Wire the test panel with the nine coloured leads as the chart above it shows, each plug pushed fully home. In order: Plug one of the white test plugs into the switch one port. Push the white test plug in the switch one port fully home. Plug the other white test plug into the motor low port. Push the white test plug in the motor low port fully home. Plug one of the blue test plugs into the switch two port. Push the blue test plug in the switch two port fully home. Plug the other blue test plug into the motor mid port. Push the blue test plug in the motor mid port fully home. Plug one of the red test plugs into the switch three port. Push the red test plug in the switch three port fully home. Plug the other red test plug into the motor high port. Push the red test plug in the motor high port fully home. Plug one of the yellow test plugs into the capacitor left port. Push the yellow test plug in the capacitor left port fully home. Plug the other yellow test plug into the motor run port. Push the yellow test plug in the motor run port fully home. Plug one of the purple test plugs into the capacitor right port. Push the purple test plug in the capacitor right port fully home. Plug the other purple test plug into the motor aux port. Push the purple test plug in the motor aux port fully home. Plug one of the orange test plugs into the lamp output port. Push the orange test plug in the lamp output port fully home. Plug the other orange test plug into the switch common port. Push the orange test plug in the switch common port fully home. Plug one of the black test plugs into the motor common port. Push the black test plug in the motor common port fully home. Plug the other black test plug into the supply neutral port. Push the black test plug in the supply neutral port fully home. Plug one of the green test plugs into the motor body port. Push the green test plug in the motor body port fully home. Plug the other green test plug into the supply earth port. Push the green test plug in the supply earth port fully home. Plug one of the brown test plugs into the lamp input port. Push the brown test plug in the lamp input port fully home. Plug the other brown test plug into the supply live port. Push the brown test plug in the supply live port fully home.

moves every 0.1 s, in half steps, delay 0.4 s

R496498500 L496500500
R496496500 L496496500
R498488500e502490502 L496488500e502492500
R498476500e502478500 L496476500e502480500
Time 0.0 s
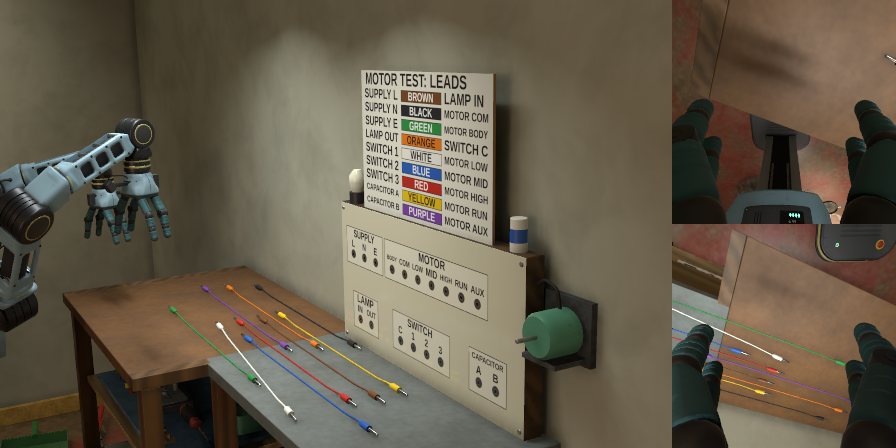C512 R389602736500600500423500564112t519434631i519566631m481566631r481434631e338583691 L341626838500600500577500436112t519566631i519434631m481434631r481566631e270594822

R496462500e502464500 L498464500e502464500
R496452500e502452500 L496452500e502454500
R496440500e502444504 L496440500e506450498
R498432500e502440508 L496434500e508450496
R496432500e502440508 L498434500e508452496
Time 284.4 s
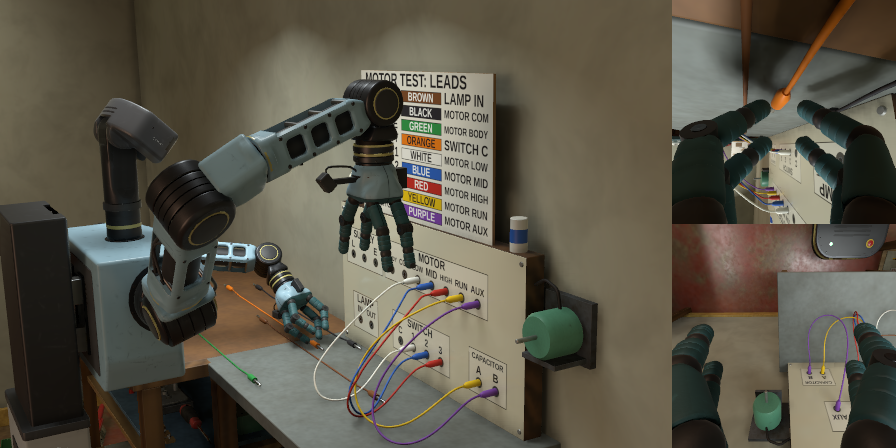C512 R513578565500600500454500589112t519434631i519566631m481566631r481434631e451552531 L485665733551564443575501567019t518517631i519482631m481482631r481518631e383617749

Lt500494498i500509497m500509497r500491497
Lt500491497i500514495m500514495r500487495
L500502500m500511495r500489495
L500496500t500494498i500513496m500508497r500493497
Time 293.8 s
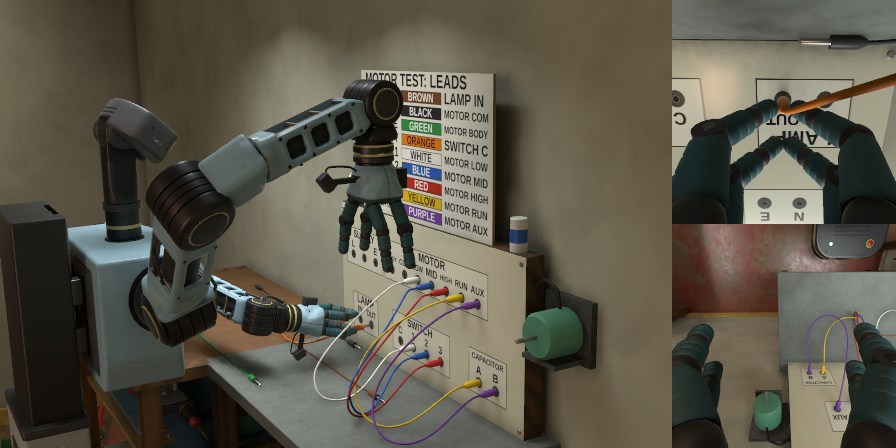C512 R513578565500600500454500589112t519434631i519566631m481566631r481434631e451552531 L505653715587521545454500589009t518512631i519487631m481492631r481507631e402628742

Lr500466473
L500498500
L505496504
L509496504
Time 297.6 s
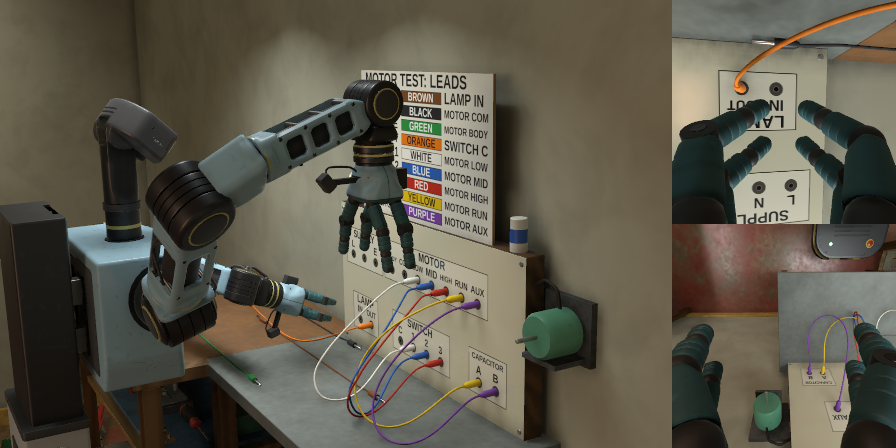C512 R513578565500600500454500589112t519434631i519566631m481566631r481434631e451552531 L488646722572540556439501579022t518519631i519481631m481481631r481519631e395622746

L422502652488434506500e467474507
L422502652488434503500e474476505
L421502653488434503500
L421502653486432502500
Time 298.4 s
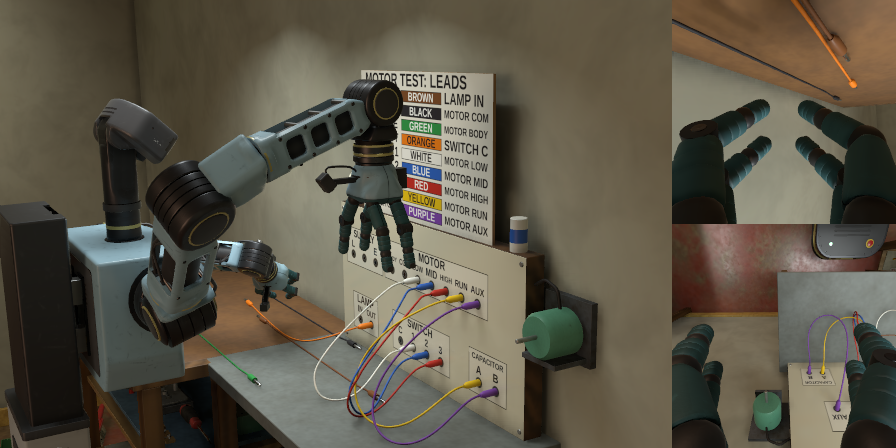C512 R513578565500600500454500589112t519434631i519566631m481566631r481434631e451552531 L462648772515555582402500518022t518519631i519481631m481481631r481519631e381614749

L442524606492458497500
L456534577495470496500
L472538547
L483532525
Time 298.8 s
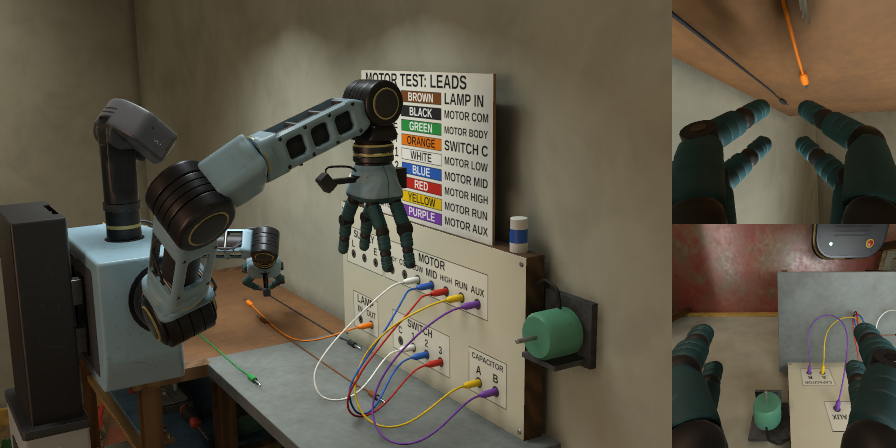C512 R513578566500600500454500589112t519434631i519566631m481566631r481434631e451552531 L449649797485561578402500481022t518519631i519481631m481481631r481519631e381613749

L492520511
hold
hold
hold
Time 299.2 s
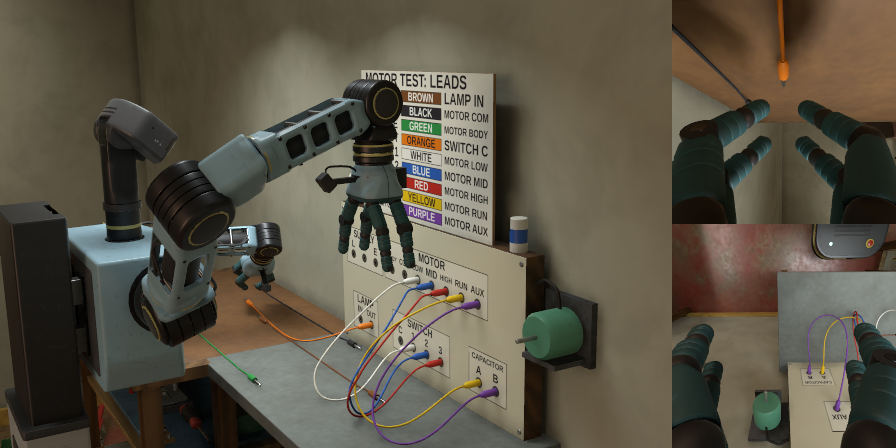C512 R513578566500600500454500589112t519434631i519566631m481566631r481434631e451552531 L441654812471564571408500462022t518519631i519481631m481481631r481519631e384615749

hold
hold
hold
L500498497
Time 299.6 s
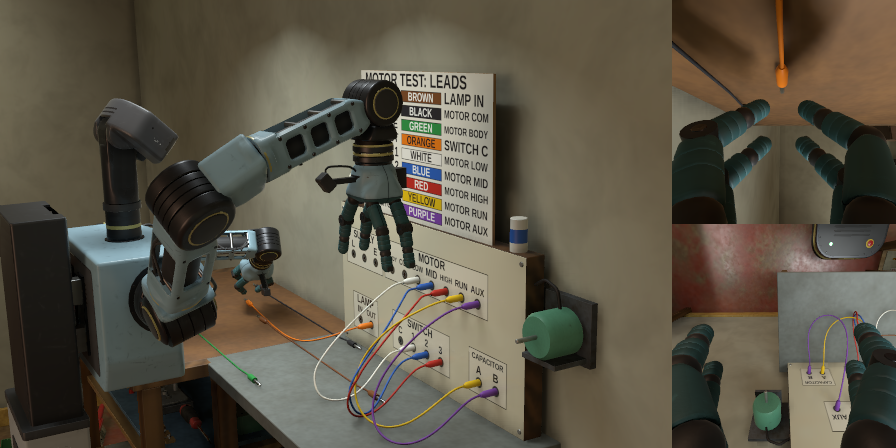C512 R513578566500600500454500589112t519434631i519566631m481566631r481434631e451552531 L440657813470564571408500461022t518519631i519481631m481481631r481519631e384615749

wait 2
L498506503
L496516509
L495532516
L494542521
L494542518
L493538512500502500500t500497500i500504500m500504500r500497500
L494526508i500505499m500505499r500495499
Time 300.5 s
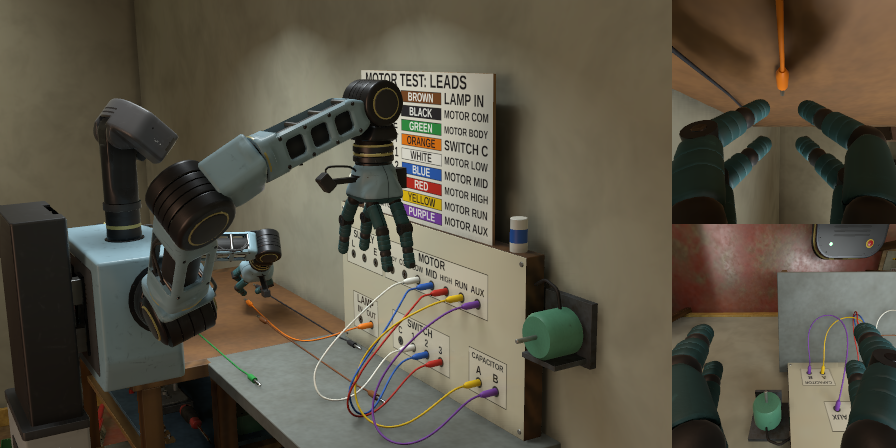C512 R513578566500600500454500589112t519434631i519566631m481566631r481434631e451552531 L440658814470564571408500461022t518519631i519481631m481481631r481519631e384616749

L496518505i500503500m500503500r500497500
Lt500498500i500505499m500504499r500495499
L498504499t500501500i500499500m500499500r500501500
Lt500497499i500505499m500504499r500495499
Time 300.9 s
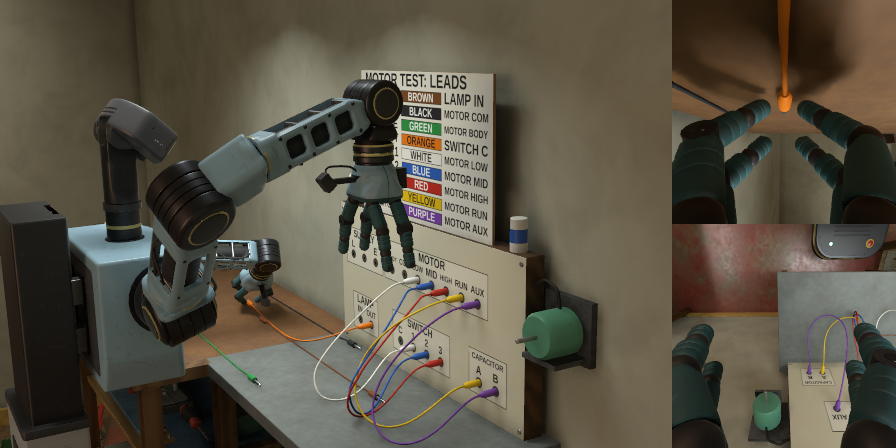C512 R513578566500600500454500589112t519434631i519566631m481566631r481434631e451552531 L439666817470564571408500461019t518518631i519482631m481482631r481518631e386618748

Lt500494498i500510497m500509497r500491497
Lt500491497i500514495m500513495r500487495
Li500513495m500511496r500489495
Lt500493498i500513495r500492497
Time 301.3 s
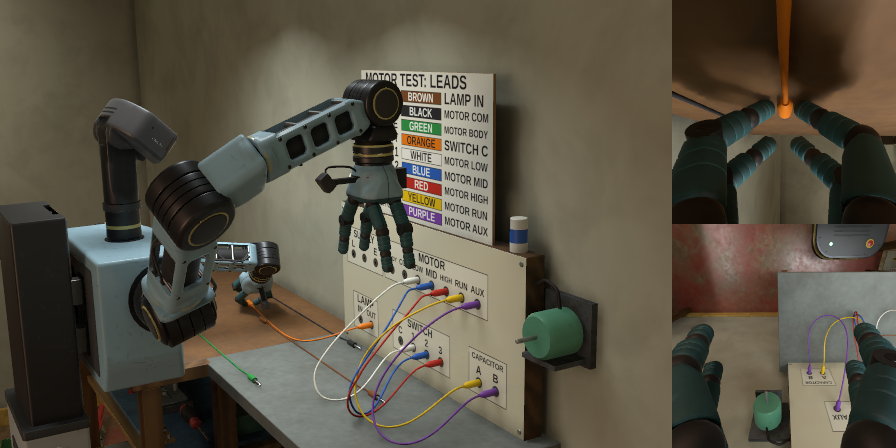C512 R513578565500600500454500589112t519434631i519566631m481566631r481434631e451552531 L439667818471564571408500462015t518516631i519485631m481485630r481514631e386619748

Lm500506498
L498496499
L498490499t500493497m500507497r500493497
L498478499
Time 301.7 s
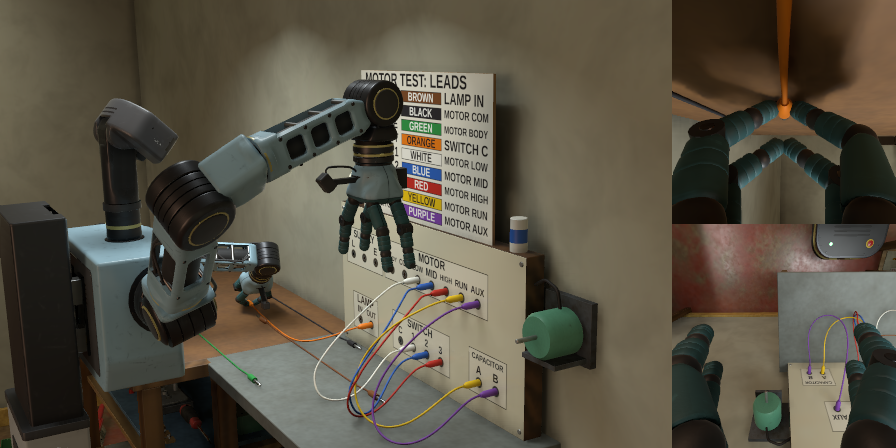C512 R513578565500600500454500589112t519434631i519566631m481566631r481434631e451552531 L439667818471564571408501462008t518512630i519488630m481493628r481506628e386619748

L498466499t500495498i500508497m500503499r500497499
L497458498t500498500i500504499m500499501r500501501e496480505
L498456499
L498464499
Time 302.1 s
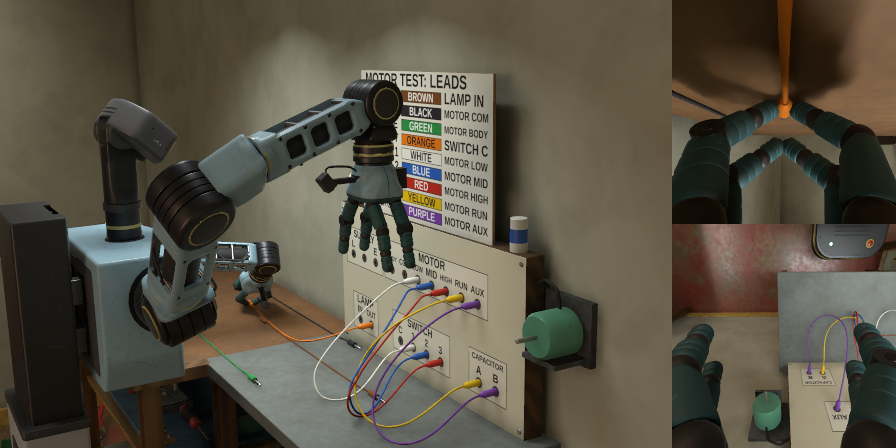C512 R513578566500600500454500589112t519434631i519566631m481566631r481434631e451552531 L439666818471564571408500462007t518512630i519489630m481493628r481505628e386618748

L498472499t500496499i500506498m500501500r500499499
hold
hold
hold
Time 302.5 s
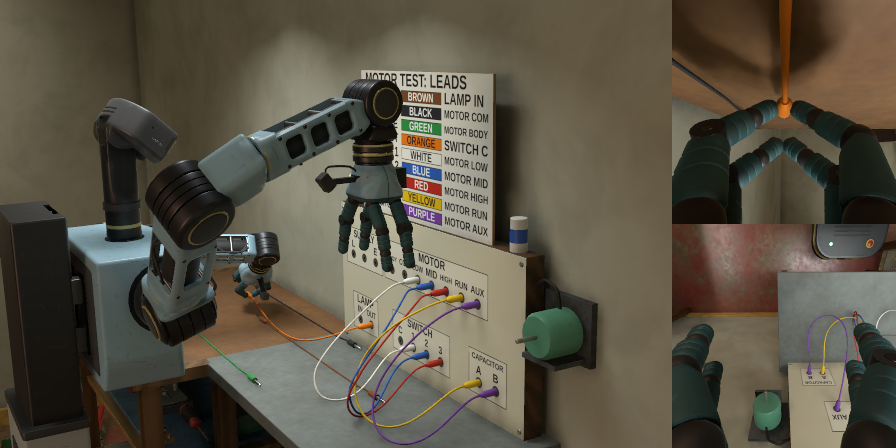C512 R513578566500600500454500589112t519434631i519566631m481566631r481434631e451552531 L439660818471564571408500462008t518512630i519488630m481492629r481507629e385616749

hold
hold
L504490488500504500500
L512482471500508500500
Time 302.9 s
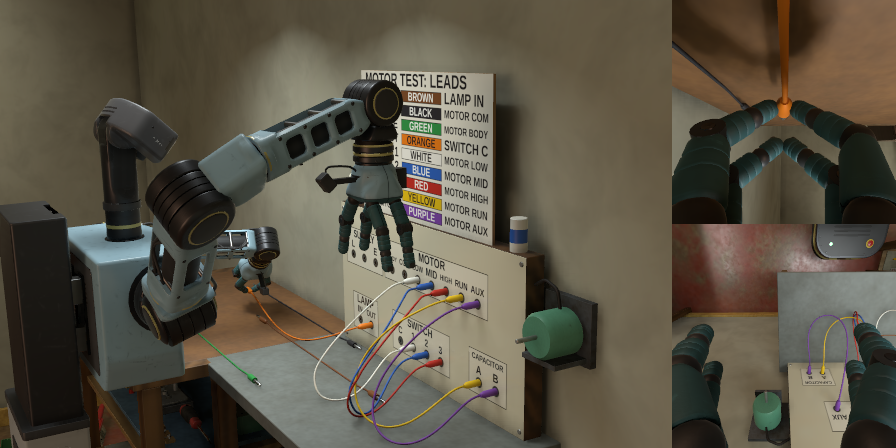C512 R513578566500600500454500589112t519434631i519566631m481566631r481434631e451552531 L439657818471564571408500462008t518512631i519488631m481492629r481507629e385615749

L522466444500516500500
L533454420498524499500
L542444399498532499500t500495498i500508497m500503498r500497499
L550442385497540500500t500494498i500509497m500505498r500495499
L556444374499546502500t501493497i500511496m500506497r500494498
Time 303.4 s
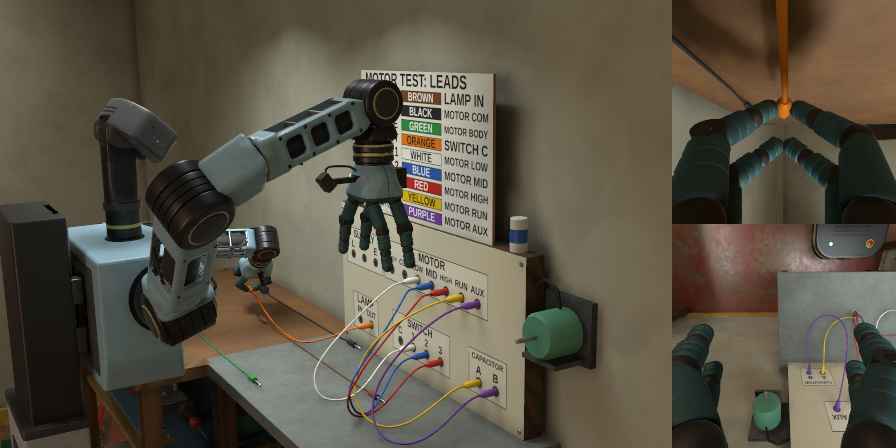C512 R513578566500600500454500589112t519434631i519566631m481566631r481434631e451552531 L440656815473564571407500464008t518512631i519488631m481492629r481507629e384614749

L559448369499550502500i500512495m500507497r500493497
L560450365500554500500t500492496i500513494m500508496r500492496
L561454363500554500500i500514494m500509496
L563460362500554500500t500492497r500492496e522494501
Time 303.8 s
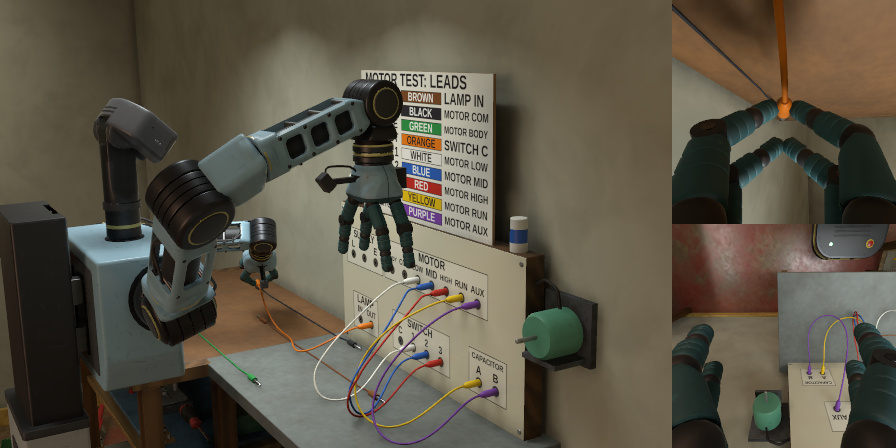C512 R513578566500600500454500589112t519434631i519566631m481566631r481434631e451551531 L448647799487565575401500483007t518512630i519488631m481493629r481506629e379612750

L565466361499554502500
L568472361499552502500
L569478359497552500500
L569482359498550499500
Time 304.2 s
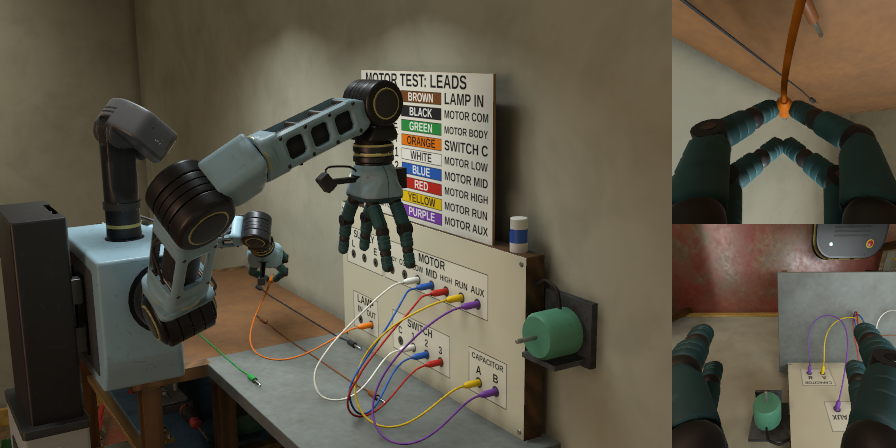C512 R513578565500600500454500589112t519434631i519566631m481566631r481434631e451551531 L459639777510565576401500513006t518511630i519489630m481493629r481505629e378611750

L569486359498550499500
L568490361500548500500e578512487
L567496365500546500500e584510479
L566502367500542500500e584514476
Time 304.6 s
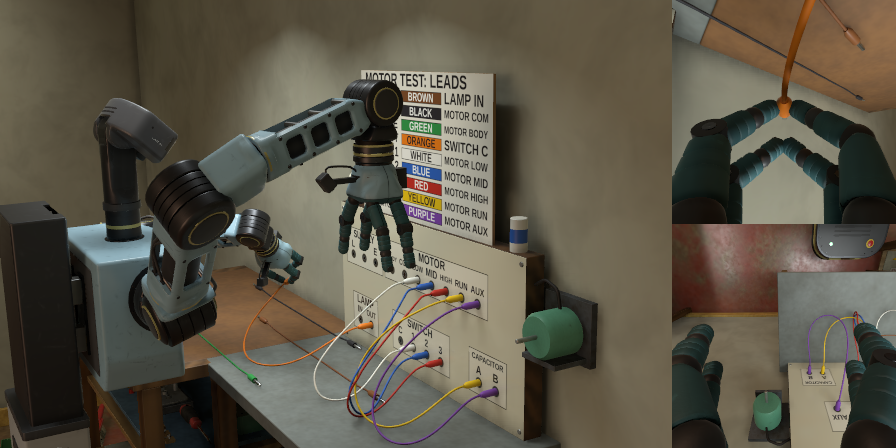C512 R513578565500600500454500589112t519434631i519566631m481566631r481434631e451551531 L471635754531565569409499541006t519511630i519489630m481494629r481505629e385611750

L565506368498538499500e587514468
L563512372498536499500
L560518375498534499500
L556528384498532499500
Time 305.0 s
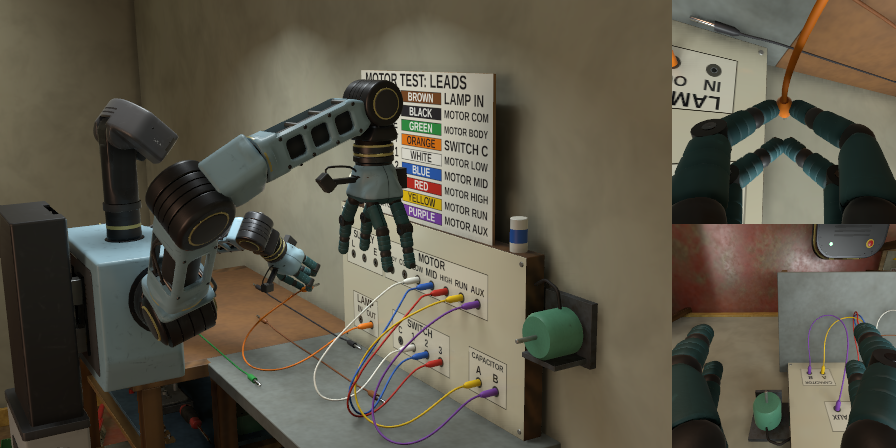C512 R513578565500600500454500589112t519434631i519566631m481566631r481434631e451552531 L483633731548565559423499564006t519511630i519489630m481494629r481505629e398614748

L552538392498528499500
L549546399498524499500
L547550408500520500500
L546550417500516500500
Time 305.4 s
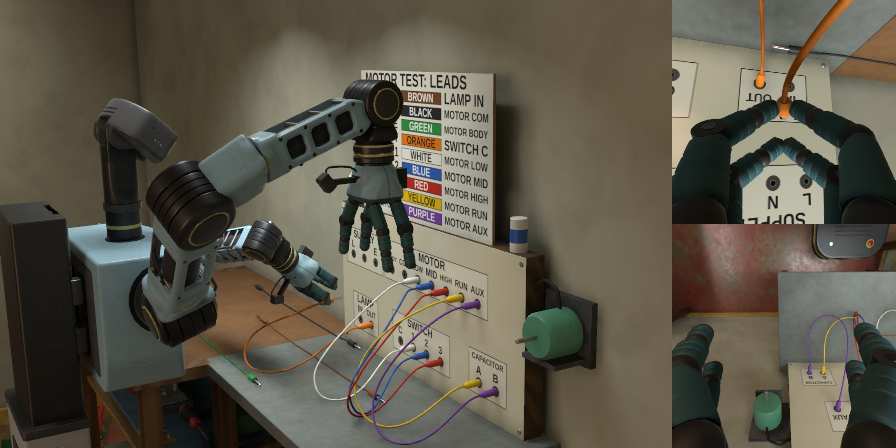C512 R513578565500600500454500589112t519434631i519566631m481566631r481434631e451552531 L494636710559565548437499578006t519511630i519489630m481494629r481505629e412616742

L545546428498512499500
L546540447498508499500
L547532465498506499500
L548524486
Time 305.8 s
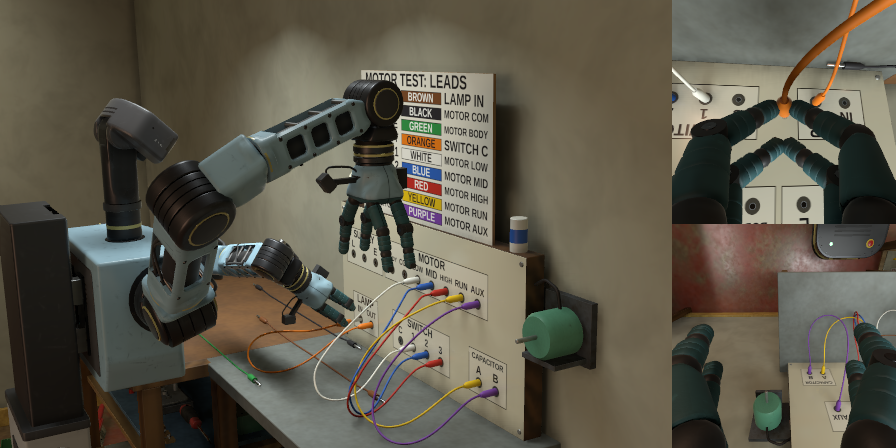C512 R513578565500600500454500589112t519434631i519566631m481566631r481434631e451552531 L503643693564565540448499585006t519511630i519489630m481494629r481505629e423620734

L546518500
L537510508
L526506509
L515502507
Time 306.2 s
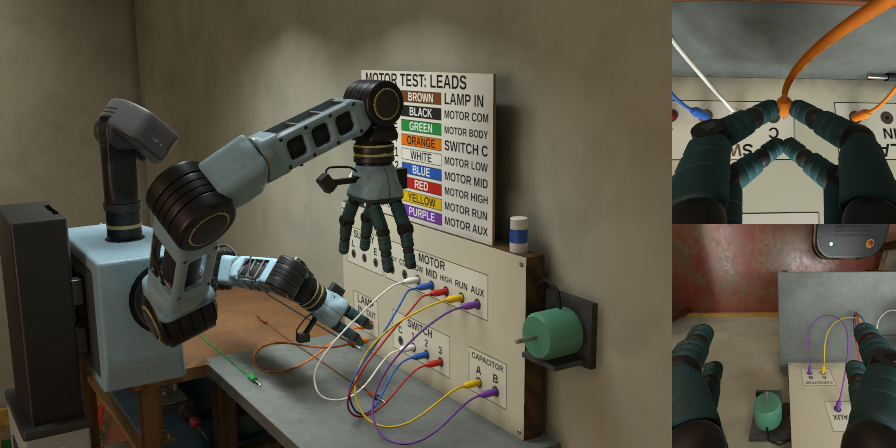C512 R514578565500600500454500589112t519434631i519566631m481566631r481434631e451552531 L511650685566566537451499587006t519511630i519489630m481494629r481505629e430623726

Lt500493497i501511495m500506497r500494497e502492501
Lt500496499i501507498m500502500r500498500
Lt500497499i501505498m500501500r500499500
Li501506498m500501500r500499500
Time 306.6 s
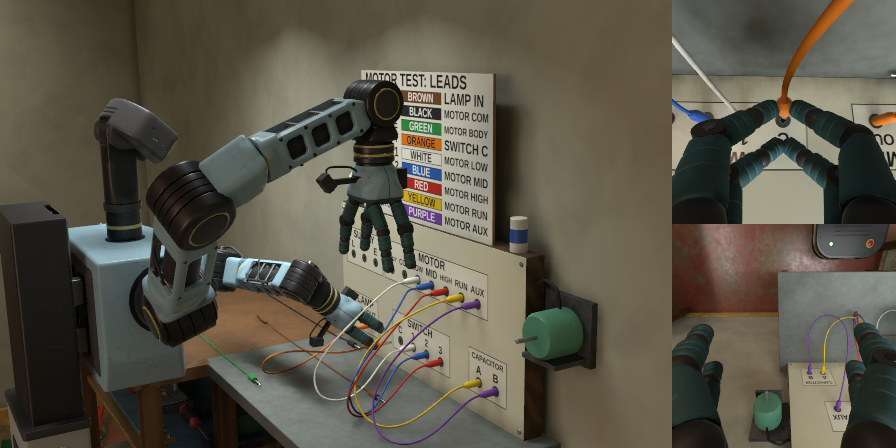C512 R514578565500600500454500589112t519434631i519566631m481566631r481434631e451552531 L517652685566566536452500588006t519511630i519489630m481494629r481505629e432624724

Li501506498
Li501506498
Li501506498
L496498502i502506498
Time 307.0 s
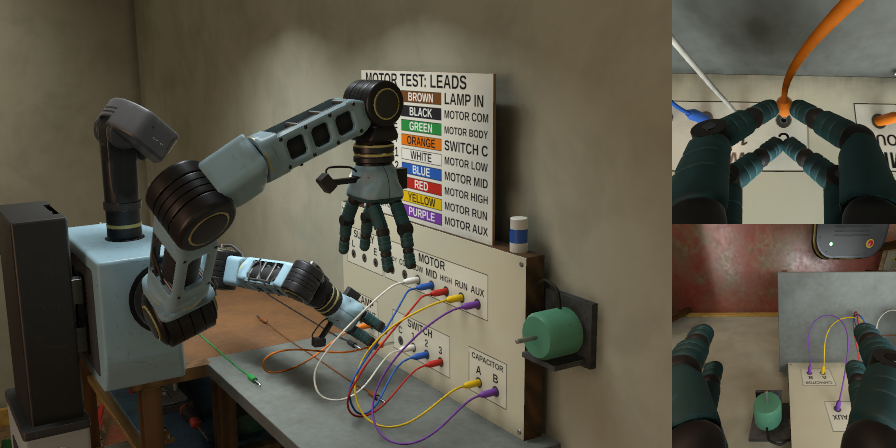C512 R514578565500600500454500589112t519434631i519566631m481566631r481434631e451551531 L518652685566565536452500588008t519512630i519488631m481492629r481506629e432623724

Li502506498
Li502506498
Li502506498
Li502506498
Li502506498
Li502506498
L500498503501502498500i502506498
L507498508502508497500i502506498
L513498510502510497500i502506498
L516500512501508496500i502506498
L519500512i502506498
L520500513i502506498
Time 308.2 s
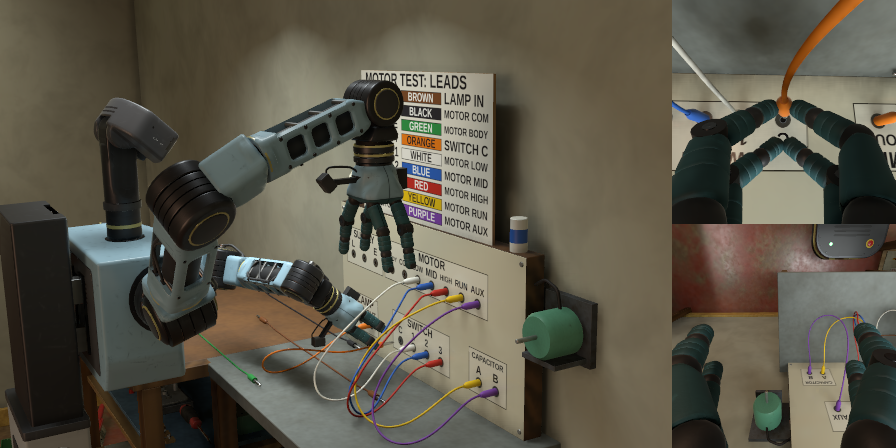C512 R514578565500600500454500589112t519434631i519566631m481566631r481434631e451551531 L518652686567565536452500588008t519512630i519488631m481492629r481506630e432622724

L517498511501500498500i502506498
L510498507503500492500i502506498
L504498505504500491500t500498500i501503499m500501500r500499500
Lt500501500i500500499m500500501r500501500
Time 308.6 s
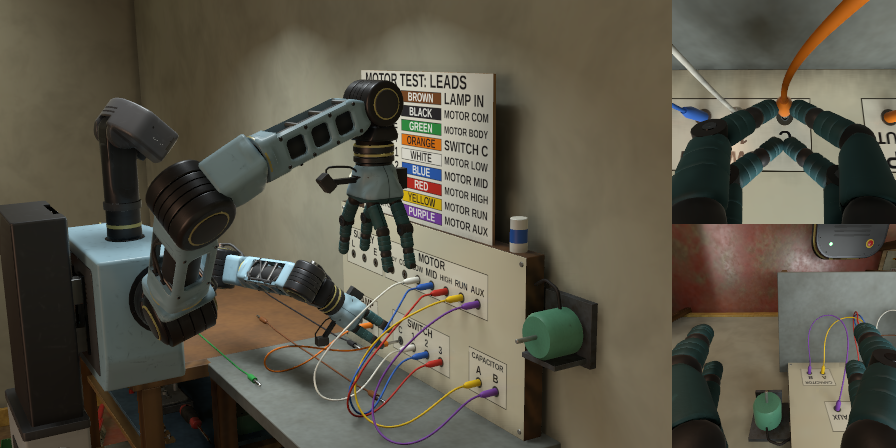C512 R513578565500600500454500589112t519434631i519566631m481566631r481434631e451551531 L521652687569564534456500590008t519512630i519488631m481492629r481506630e431622725

Lt500502500i500498500m500498500r500502500
L499500502t500504500i500495500m500496500r500504500
Lt500506500i500494500m500492500r500509500
Li500495500m500492501r500509501
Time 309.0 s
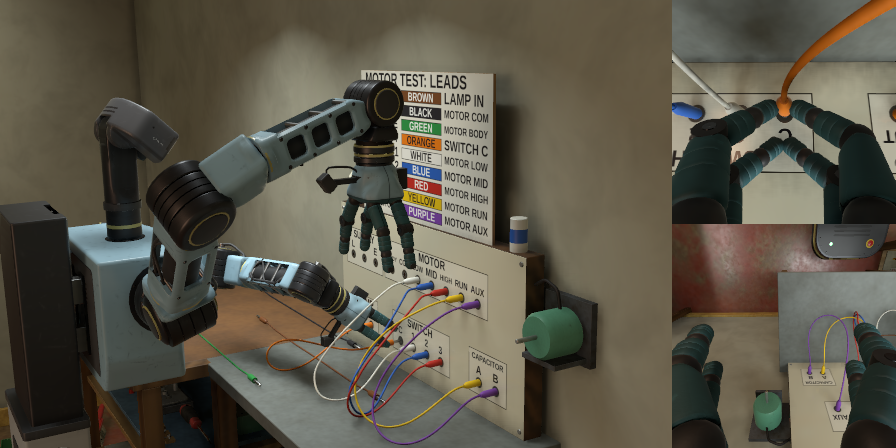C512 R514578565500600500454500589112t519434631i519566631m481566631r481434631e451551531 L523652688571561535456500590008t519512631i519488631m481492630r481506630e431622725

Lm500493501r500508501
hold
hold
Lm500498500
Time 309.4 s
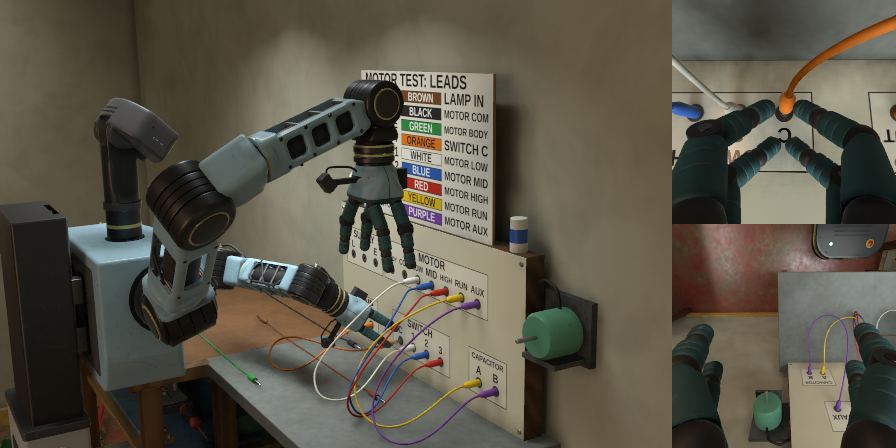C512 R514578565500600500454500589112t519434631i519566631m481566631r481434631e451551531 L524652689572560535456500590016t519516631i519484631m481489630r481510630e431622725

L497500500502500497500
L494502498506498489500
L488504496510498480500r500501500
L484506495513498472500
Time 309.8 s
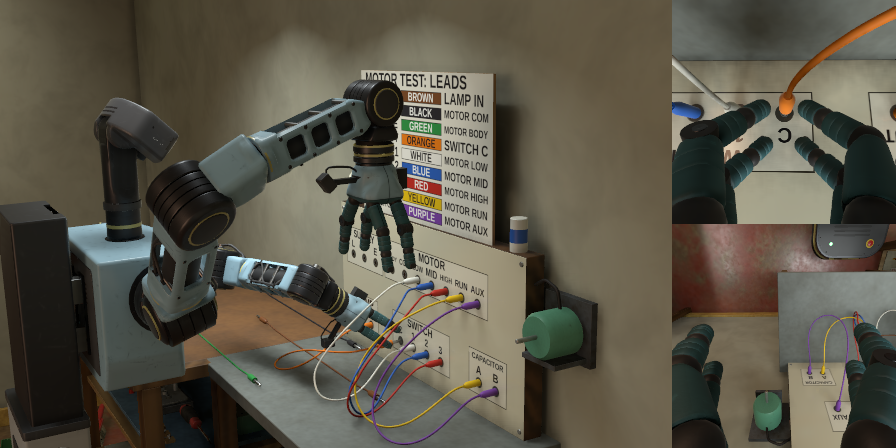C512 R513578565500600500454500589112t519434631i519566631m481566631r481434631e451551531 L524652689572560535456500590021t519519631i519481631m481482631r481518631e431623725

L482506494513498470500
L483504492512498471500
L486502492510498477500
hold
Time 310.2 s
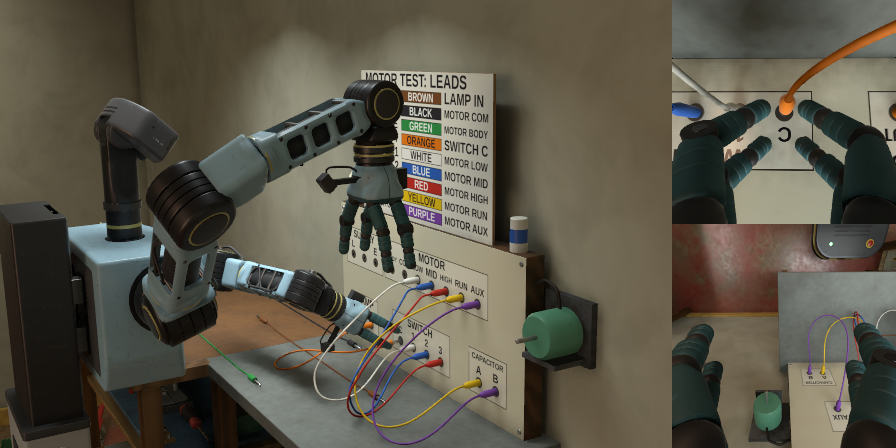C512 R514578565500600500454500589112t519434631i519566631m481566631r481434631e451551531 L523652688575554538456499590021t519519631i519481631m481481631r481518631e431623725

L494500498
hold
L497498500501500498500
hold
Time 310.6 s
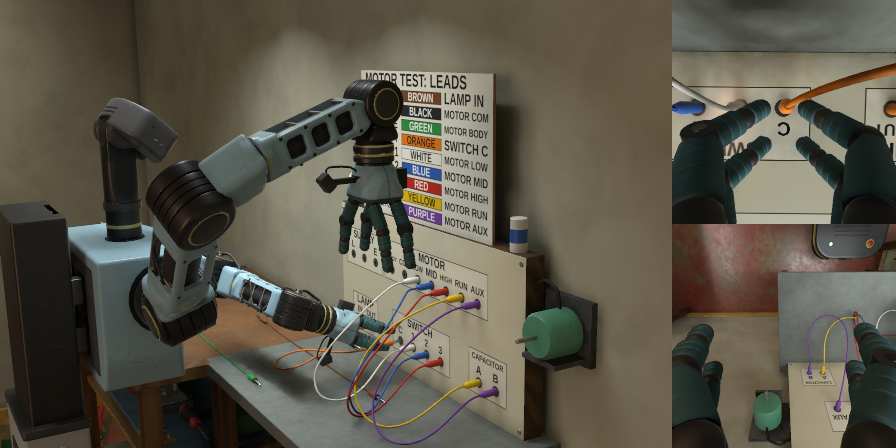C512 R513578565500600500454500589112t519434631i519566631m481566631r481434631e451551531 L521653687582539542454500589021t519519631i519481631m481481631r481519631e429627725

L497498500
hold
L490502503501500496500
L483504502503500492500t500496500i500505500m500504500r500496500
L483504502504500491500
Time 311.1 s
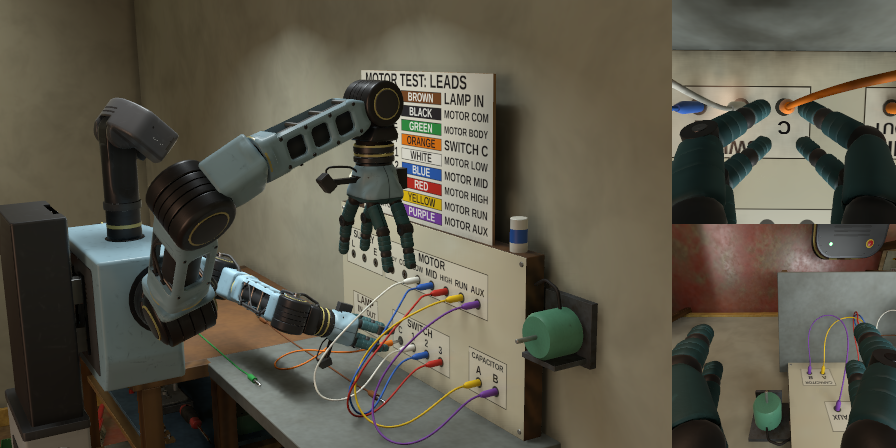C512 R513578565500600500454500589112t519434631i519566631m481566631r481434631e451551531 L521653687583537542454500589021t519519631i519481631m481481631r481519631e429627725

L489502502506500489500t500496500m500504500r500496500
L492502501507500488500t500496500i500505500m500504500r500496500
L494502501508498486500t500496500i500505500m500504500r500496500
L493502500508500486500t500496500m500504500r500496500
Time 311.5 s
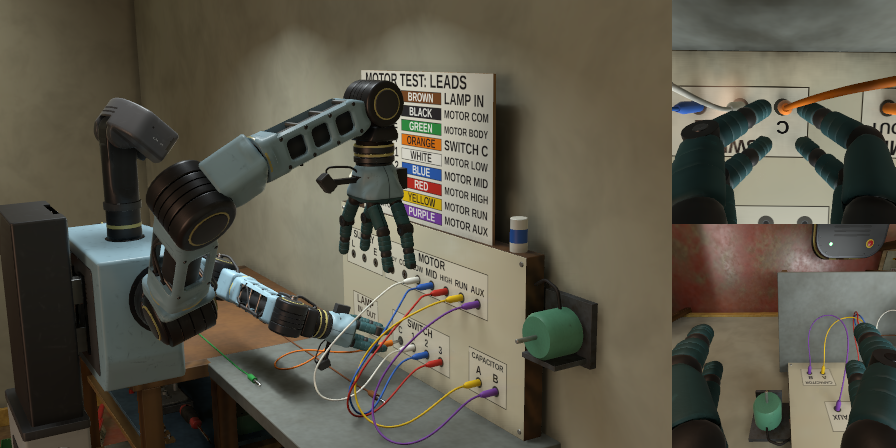C512 R514578565500600500454500589112t519434631i519566631m481566631r481434631e451551531 L519653687583535543454500589018t519517631i519483631m481482631r481517631e428628725

L494500498505500486500t500496500i500505500m500504500r500496500
L496500499504500491500t500496500i500500501m500504500r500496500
L497500500503500492500t500501500i500499500m500504500r500496500
Li500500499m500504500r500496500
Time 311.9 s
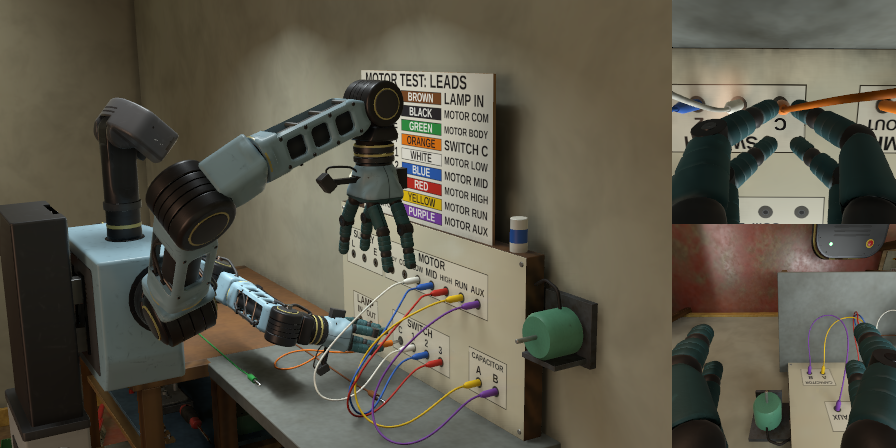C512 R514578565500600500454500589112t519434631i519566631m481566631r481434631e451551531 L518653687585528544454500589007t519512631i519489631m481487631r481513631e427629725

Lm500504500r500496500
Lm500504500r500496500
L497498500m500499500r500495500
Lt500495498i500508497m500508496r500492496
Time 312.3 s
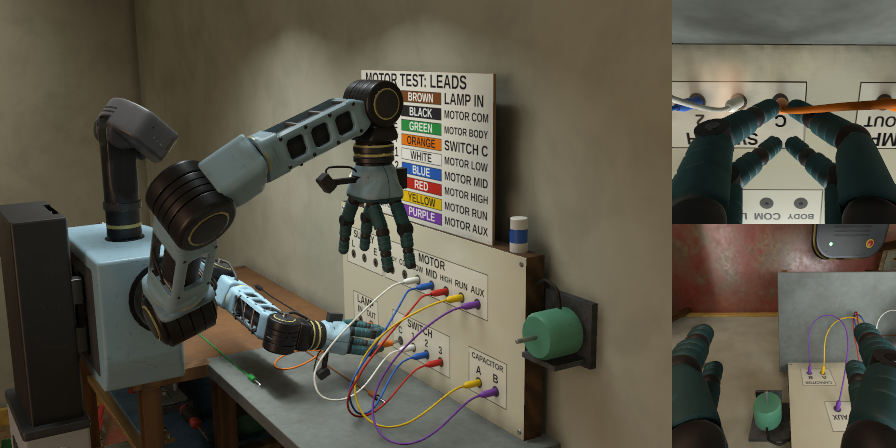C512 R513578565500600500454500589112t519434631i519566631m481566631r481434631e451551531 L518653687587522545454500589006t519511631i519488632m481491631r481508631e427630725

Lt500485493i500523488m500523487r500478487
Lt500477487i500534477m500535475r500468475
Lt500478487i500533477m500535474r500467475
Lt500481490i500528482m500529480r500472480
L501496498t500485493i500522487m500524485r500478486
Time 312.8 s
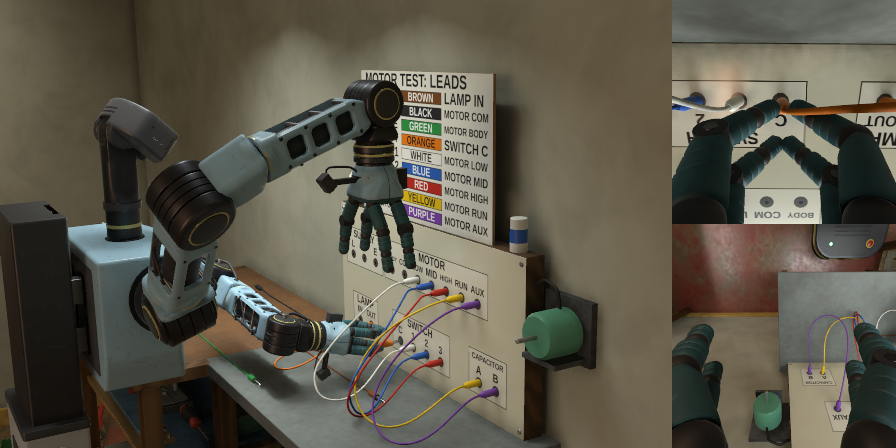C512 R514578565500600500454500589112t519434631i519566631m481566631r481434631e451551531 L518653687587521545454500589005t519511631i519490631m481492631r481505631e427630725

L502494497t500489495i500517491m500519489r500483490
L506494499t500493497i500511495m500513494r500489494e510492497
L509494502t500497499i500505498m500507497r500494497
L512496507
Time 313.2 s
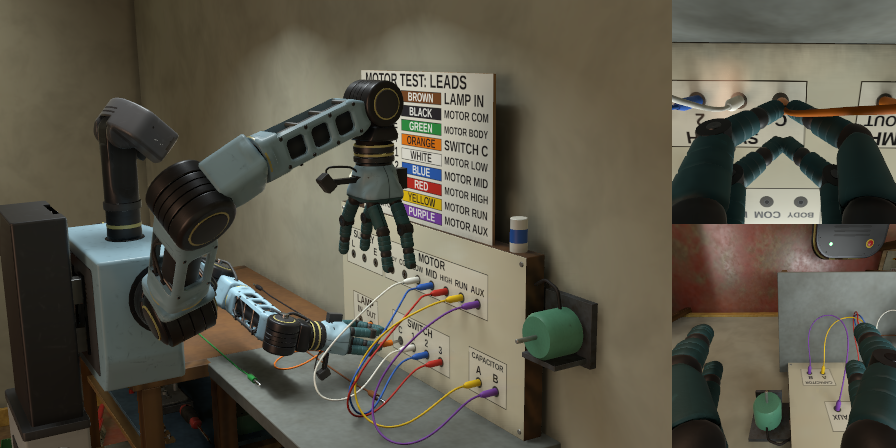C512 R514578565500600500454500589112t519434631i519566631m481566631r481434631e451551531 L518653687587521545454500589000t519509630i519493630m481494631r481504630e427630725

L516498509t500495499i500508497m500510496r500491496
L517498511t500494498i500509496m500511495r500490495
L517498511t500493497i500511495m500512494r500488494
L519498512t500493497i500512495m500513493r500487493
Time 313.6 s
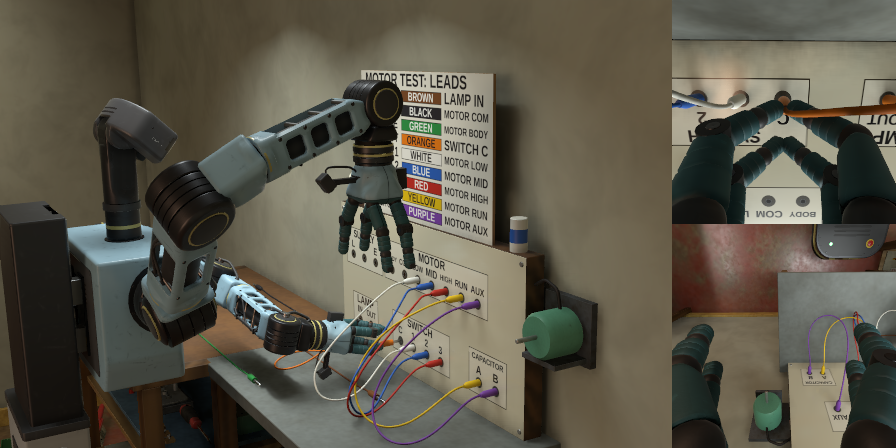C512 R513578565500600500454500589112t519434631i519566631m481566631r481434631e451552531 L519652686587521545454500589002t519510630i519492630m481494631r481505631e428629724

L522498514t500492497i500513495m500515493r500486493
L523500515t500491497i500514494m500516492r500485492
L525500519t500490496i500515493m500517491r500484491
L524500518t500489495i500517492m500518490r500482490
